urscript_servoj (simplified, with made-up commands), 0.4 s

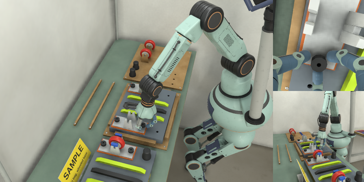R joints -34 26 105 -16 38 164, 406 268 52, 11 -2 -99, -46 -89 -3, 30, tips 0 -23 146, 19 13 146, -20 10 146. Torso joints 234. Base. Camera 384 1141 1074, 5 -73 -68, -100 -7 1
servoj([-0.6010, 0.4455, 1.8358, -0.2814, 0.6605, 2.8566])
rq_move(202)
set_thumb([0.000, -0.023, 0.146])
set_index([0.019, 0.013, 0.146])
set_middle([-0.020, 0.010, 0.146])
set_torso([0.234])
set_base([0.000, 0.000, 0.0000])

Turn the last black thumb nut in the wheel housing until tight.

servoj([-0.6094, 0.4405, 1.8493, -0.3174, 0.6475, 2.1086])
rq_move(199)
set_thumb([0.000, -0.024, 0.147])
set_index([0.020, 0.012, 0.147])
set_middle([-0.021, 0.012, 0.146])
